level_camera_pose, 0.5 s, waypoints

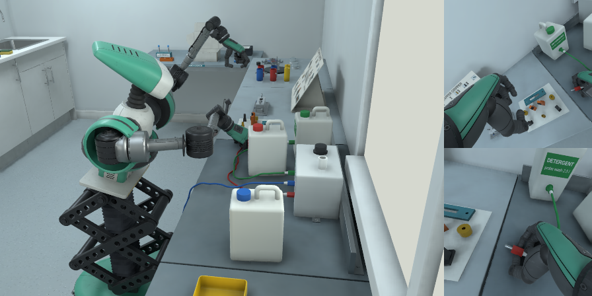R 85 753 1685, 12 89 44, 94 4 -35, 8, tips 18 29 106, 18 61 107, 7 43 73, -10 41 66, -22 39 60. L 56 451 1855, 0 100 0, -99 0 16, 18, tips 17 -24 106, 17 -70 108, 6 -44 74, -10 -40 66, -21 -39 59. Base. Camera 1600, -1 41 91, 100 2 0
R521688671512589544594504465008t500500500i500500500m500500500r500500500l500500500 L514613714500600500401500516018t500500500i500500500m500500500r500500500l500500500 B500500500

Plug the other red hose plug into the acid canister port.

R521688671512589544593505464000t503523488i504479487m500500497r500500497l501500497 L514613714501600501401501516018r500499500
